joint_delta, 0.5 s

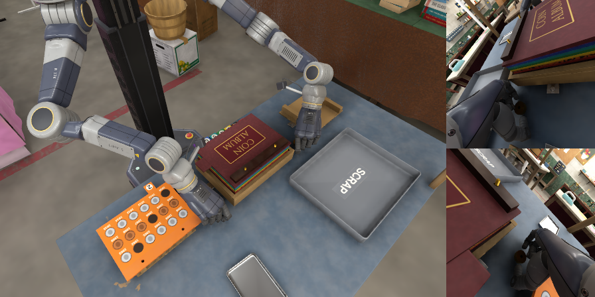R joints 39 61 -82 67 50 -49 16, 639 -192 1, 0 0 -100, 97 26 0, 23, tips 16 20 106, 16 74 108, 7 43 73, -10 40 64, -21 38 57. L joints 29 58 -59 47 74 -63 -52, 639 180 -2, 0 1 -100, -57 82 1, 24, tips 16 -20 106, 16 -76 108, 6 -43 73, -10 -40 64, -22 -40 56. Torso joints 571. Base. Camera 926 -382 727, -48 40 -79, 66 75 -2

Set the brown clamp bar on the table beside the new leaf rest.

R485579537589466360672499t500500500i500499500m500500500r500500503l500500502 L540570502574522417567499t500499500i500502500m500500501r500500501l501500503 T499 B500500500
